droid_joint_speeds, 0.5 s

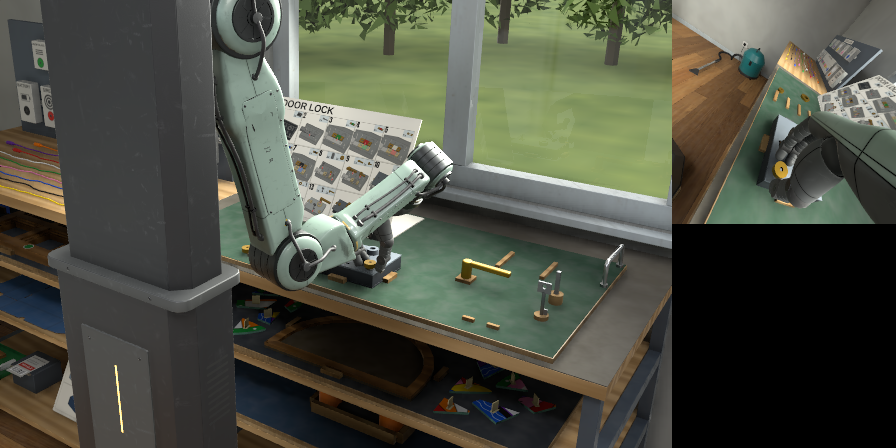R joints 18 8 105 40 -111 -80, 489 -4 64, 0 0 -100, 22 98 0, 31, tips 19 31 149, 31 80 150, 9 81 149, -13 48 80. Torso joints 731. Base. Camera -799 -758 735, 78 51 -37, 55 -83 1

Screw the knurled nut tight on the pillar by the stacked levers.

[0.01, -0.07, 0.08, -0.03, 0.12, 0.18, 0.86, 0.000, 0.004, -0.002, 0.000, -0.016, 0.000, 0.000, -0.019, -0.001, 0.000, 0.000, 0.000, 0.000, 0.000, 0.000, 0.000]
